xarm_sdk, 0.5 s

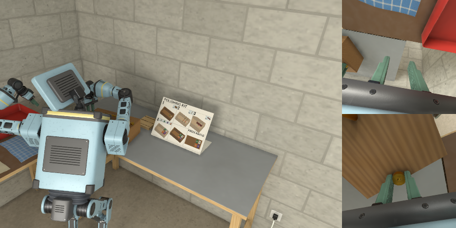R 484 70 133, 0 0 -100, -79 61 -1, 24. L 377 432 220, 42 -26 -87, 52 85 0, 39. Base. Camera -1288 -626 1137, 88 4 -48, 8 -100 6
right.set_servo_cartesian([484.3, 70.0, 132.7, -179.7, 0.0, -127.9])
right.set_gripper_position(187)
left.set_servo_cartesian([377.1, 431.5, 219.9, 179.9, 29.6, 148.4])
left.set_gripper_position(303)
base.move(0.0, 0.0, 0.0)

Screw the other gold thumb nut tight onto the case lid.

right.set_servo_cartesian([484.3, 70.0, 133.8, -179.7, 0.0, -145.8])
right.set_gripper_position(1)
left.set_servo_cartesian([377.2, 431.4, 219.9, 179.9, 29.6, 148.4])
base.move(0.1, 0.0, 0.0)
